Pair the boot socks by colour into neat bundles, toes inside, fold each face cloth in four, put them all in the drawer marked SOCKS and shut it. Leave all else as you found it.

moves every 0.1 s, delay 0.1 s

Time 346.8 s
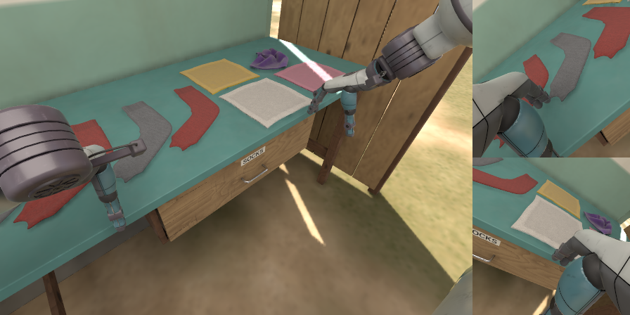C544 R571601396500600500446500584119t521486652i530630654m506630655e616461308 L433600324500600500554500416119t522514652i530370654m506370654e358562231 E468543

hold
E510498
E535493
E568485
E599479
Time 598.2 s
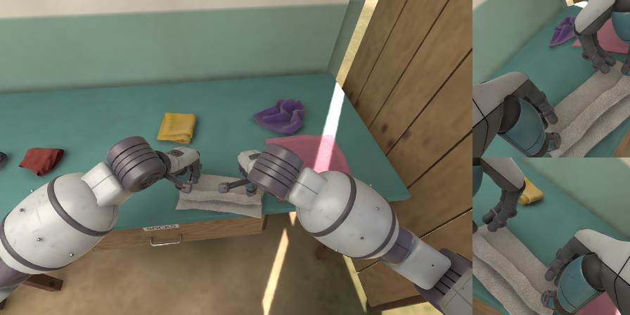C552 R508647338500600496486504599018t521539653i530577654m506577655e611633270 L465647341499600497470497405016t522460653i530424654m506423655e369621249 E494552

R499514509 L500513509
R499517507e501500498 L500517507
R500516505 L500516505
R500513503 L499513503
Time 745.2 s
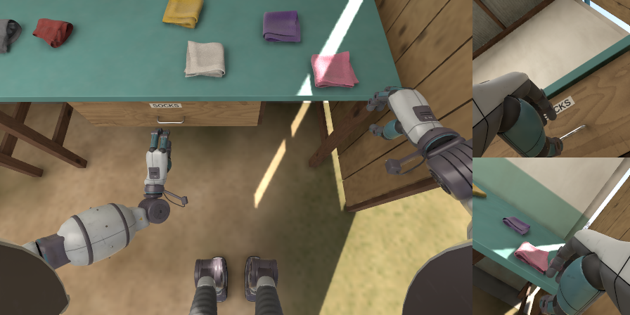C570 R590633327500592539500461592033t521531653i530585654m506585655e645598180 L436692341501536593500593464032t521468653i530416654m506416654e367624228 E500569

L500506506
hold
hold
hold
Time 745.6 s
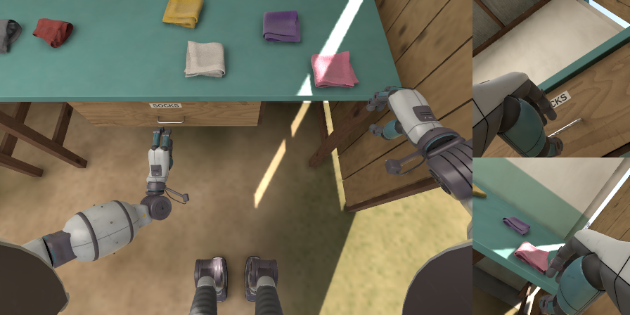C570 R590633327500592539500461592033t521531653i530585654m506585655e645598180 L436694343501537593500593463032t521468653i530416654m506416654e368625229 E500569

hold
L500500501
L500500504
L500501506
L500501506
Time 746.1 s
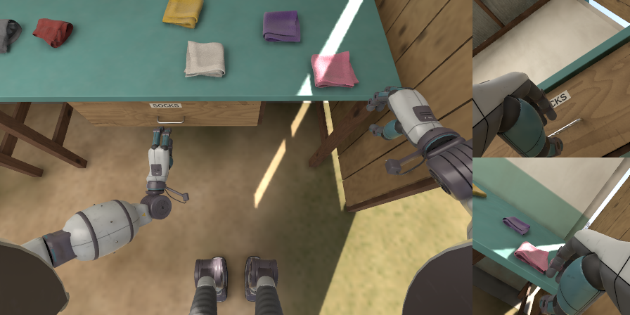C570 R590633327500592539500461592033t521531653i530585654m506585655e645598180 L436694344501537593500593463032t521468653i530416654m506416654e369625229 E500569

L500501505
L500500505
L500500506
L500500506
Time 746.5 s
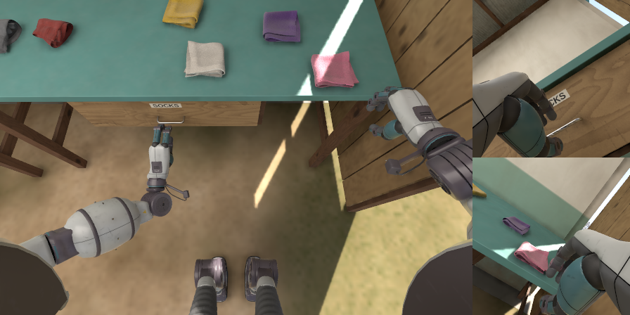C570 R590633327500592539500461592033t521531653i530585654m506585655e645598180 L436694346501537593500593463032t521468653i530416654m506416654e369626230 E500569

L500501506
L500501506
L500500506
L501500506
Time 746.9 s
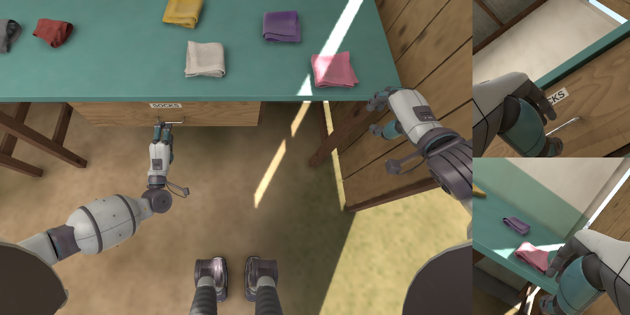C570 R590633327500592539500461592033t521531653i530585654m506585655e645598180 L436694349501537593500593463032t521468653i530416654m506416654e370626232 E500569

L501500506e502501506
L500500505501499500500e502501506
L500500505
L500501506500500500500
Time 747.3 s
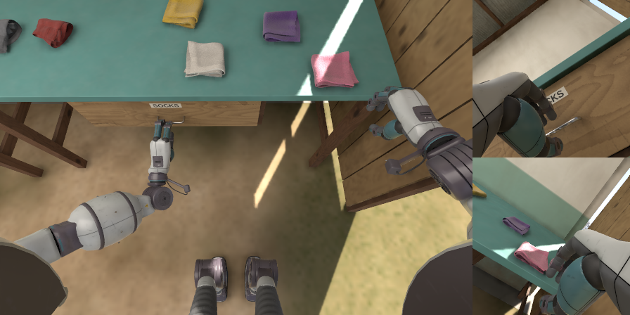C570 R590633327500592539500461592033t521531653i530585654m506585655e645598180 L436694351500536593500593464032t521468653i530416654m506416654e371627234 E500569

L500500507
L500501506
L500501505
L500500506
